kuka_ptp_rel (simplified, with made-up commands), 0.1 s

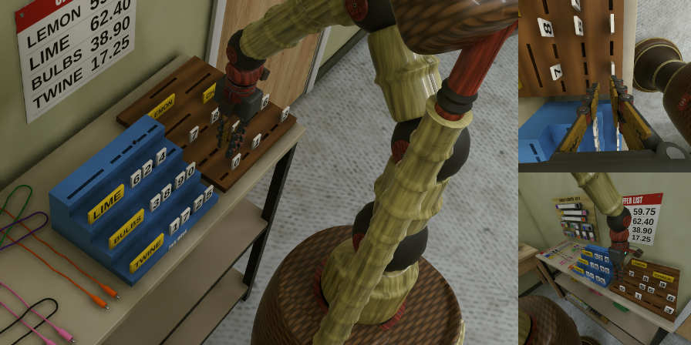R joints 8 3 38 105 1 34 -112, 485 -61 102, 0 1 -100, -98 -22 0, 18. Torso joints 261. Camera -227 766 1302, 39 -52 -76, -66 -73 17

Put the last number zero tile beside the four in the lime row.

PTP_REL {A1 0.91, A2 0.15, A3 0.38, A4 0.18, A5 0.01, A6 -0.72, A7 -0.91}
